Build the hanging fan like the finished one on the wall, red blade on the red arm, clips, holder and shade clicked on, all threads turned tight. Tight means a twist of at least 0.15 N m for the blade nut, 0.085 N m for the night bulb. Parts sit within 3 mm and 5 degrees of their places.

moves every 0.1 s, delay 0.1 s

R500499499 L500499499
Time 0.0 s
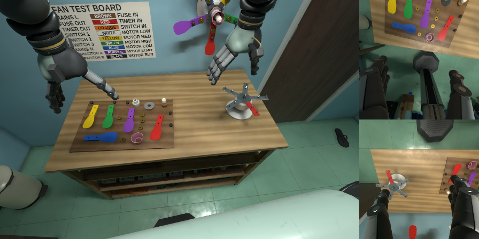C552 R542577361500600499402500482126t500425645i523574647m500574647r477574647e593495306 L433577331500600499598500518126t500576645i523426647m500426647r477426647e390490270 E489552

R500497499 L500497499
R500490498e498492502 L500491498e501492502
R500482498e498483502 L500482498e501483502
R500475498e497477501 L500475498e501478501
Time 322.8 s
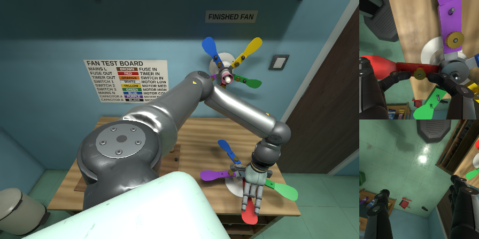C542 R631580221499600499457500590126t500425645i523574647m500574647r477574647e590496158 L569664326498600493526507596028t500524629i523400631m500478631r477399631e512563364 E564542

Lm500505500
Lt500504499m500500499
Lt500497495i500499499m500512492r500500499
Lt500489491i500502502m500524484r500503502
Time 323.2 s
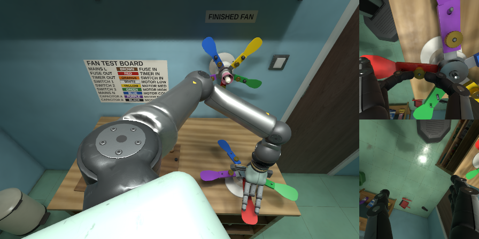C542 R631580221499600499457500590126t500425645i523574647m500574647r477574647e590496158 L569664326498600493526507596020t500520630i523400631m500483631r477399631e512563364 E564542

Lt500484489i500505504m500527481r500505504
Li500507505r500505504
Lt500481488i500507505m500529480r500504503
Lt500480488i500507505m500530479r500503502
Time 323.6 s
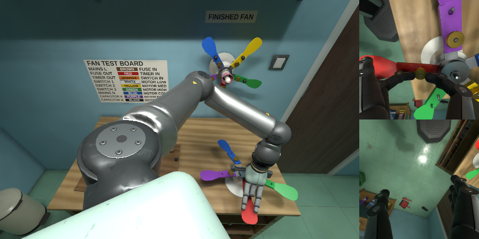C542 R631580221499600499457500590126t500425645i523574647m500574647r477574647e590496158 L569664326498600494526507596018t500520628i523406636m500485629r477408638e512563364 E564542

Li500493494r500493494
Lt500480487i500488490m500530478r500493494
Lr500493495
Lr500493494
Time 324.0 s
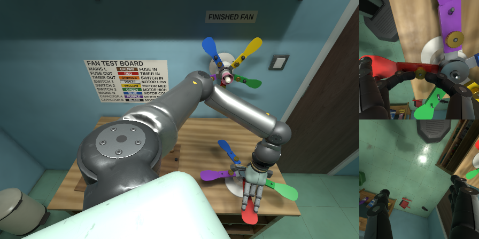C542 R631580221499600499457500590126t500425645i523574647m500574647r477574647e590496158 L569664326498600494526507596017t500520629i523401632m500485630r477408638e512563364 E564542

Lr500493494
Lr500493494
Lr500493494
hold
hold
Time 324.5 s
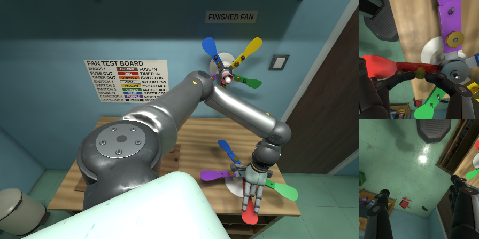C542 R631580221499600499457500590126t500425645i523574647m500574647r477574647e590496159 L569664326498600494526507596017t500520629i523397628m500485630r477403634e512563364 E564542

hold
L499500500500509500500
L499500500500519500500e505496498
L499501500500523500500
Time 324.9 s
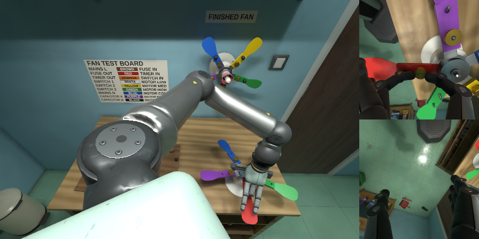C542 R631580221499600499457500590126t500425645i523574647m500574647r477574647e590496159 L569664326498600494535507593017t500520629i523397628m500486630r477401632e512563364 E564542

L499501500500523500500
L499501500500523500500
L499501501500523500500
L499501501500523500500
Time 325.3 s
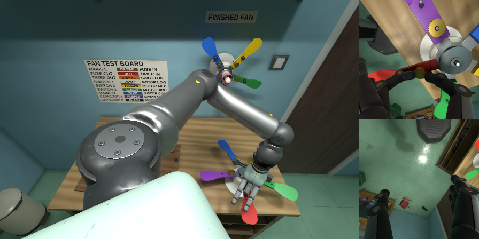C542 R631580221499600499457500590126t500425645i523574647m500574647r477574647e591496159 L569664326496600495564507576016t500520629i523397628m500486630r477401632e514561363 E564542

L499501501501523500500e507494497
L499501501501523500500
L499501501500522500500
L499501501500517500500
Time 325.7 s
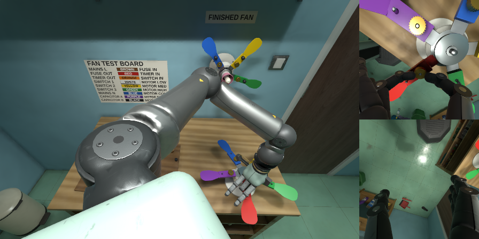C542 R631580221499600499457500590126t500425645i523574647m500574647r477574647e591496159 L569664327495600497586506551016t500520629i523397628m500486630r477401632e516559362 E564542

L499500500500500500500
hold
hold
hold
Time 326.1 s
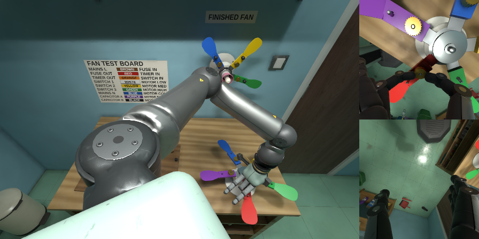C542 R631580221499600499457500590126t500425645i523574647m500574647r477574647e590496158 L569664326494600497588507548016t500520629i523397628m500486630r477401632e517559362 E564542

hold
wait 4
L499500500500505500500
L499500500500510500500
L499500500500513500500
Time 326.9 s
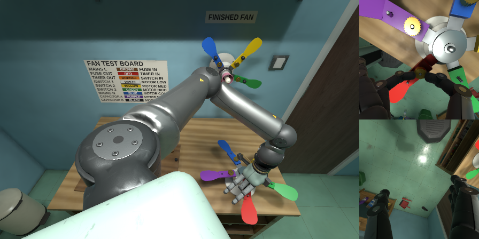C542 R631580221499600499457500590126t500425645i523574647m500574647r477574647e590496158 L569664326494600497589507545016t500520629i523397628m500486630r477401632e517559362 E564542

L499500500500513500500
L499500500500508500500
hold
hold
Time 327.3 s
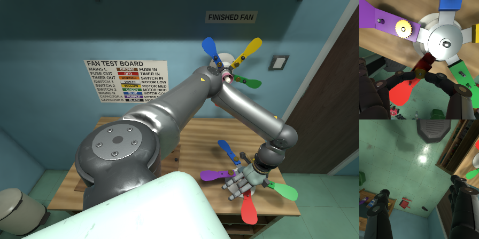C542 R631580221499600499457500590126t500425645i523574647m500574647r477574647e590496158 L569664327494600498595507531016t500520629i523397628m500486630r477400632e517558362 E564542

Lt500485490m500524484r500496497
L499500500500500500500t500495497m500509496r500499499
Lt500501500m500501500r500501500
Lm500499500r500502501
Lt500501500r500502502
